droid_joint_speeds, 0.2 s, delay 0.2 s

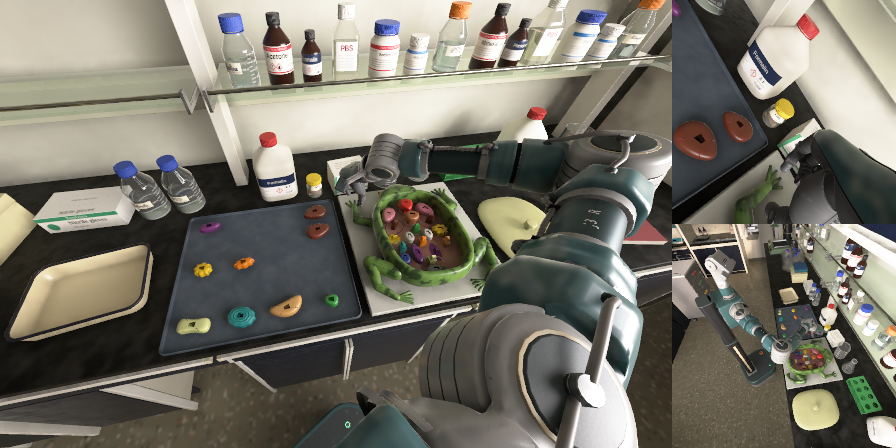R joints 103 86 -118 109 56 -48 39, 498 -416 103, -1 -13 -99, 100 -5 0, 24, tips 15 20 124, 15 73 125, 6 43 74, -10 40 66, -21 39 60. Torso joints 685. Base. Head -38 49. Camera 113 -54 602, 51 -40 -76, -61 -79 0

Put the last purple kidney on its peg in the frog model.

[-0.05, -0.78, 0.01, -0.18, -0.04, -0.27, 0.85, 0.75, 0.000, 0.000, 0.000, 0.000, 0.000, 0.000, 0.000, 0.000, 0.000, 0.000, 0.000, 0.000, 0.000, 0.000, 0.000, -0.007, 0.000, 0.000, 0.00, 0.00, 0.00]
